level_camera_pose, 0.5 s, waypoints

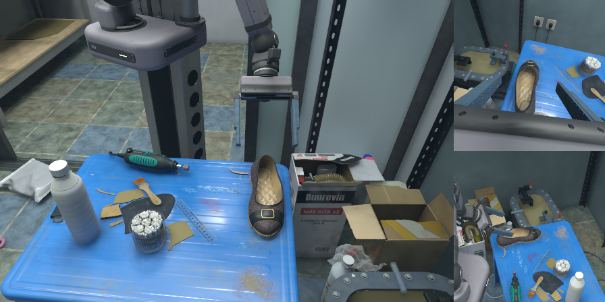R 96 484 649, -2 62 -79, -100 -1 1, 128. Camera 620, 0 62 78, 100 1 0
R524621412498562421400499501128

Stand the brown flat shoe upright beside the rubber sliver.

R524621412498562421400499502128
